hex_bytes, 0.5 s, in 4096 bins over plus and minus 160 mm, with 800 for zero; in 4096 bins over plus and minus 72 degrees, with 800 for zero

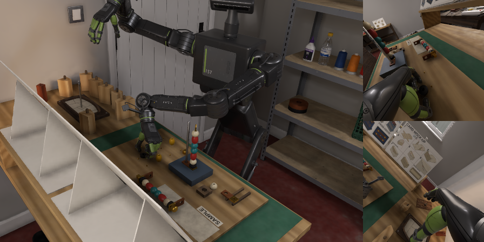R -290 415 1392, 0 100 0, -61 0 -79, 96, tips 15 -12 123, 21 106 124, 4 106 125, -13 107 122, -28 104 102. L -118 802 1097, -27 94 -22, -61 1 79, 25, tips 16 -19 106, 16 -74 108, 7 -44 74, -10 -40 66, -21 -39 60. Base. Camera 817, 2 50 87, 100 -5 0

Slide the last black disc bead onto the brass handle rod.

8008008008008008000008008008008008008008008008008008008008008008007EF7FF83E800800800CDE8117C37F7807843803800800800800800800800800800800800800
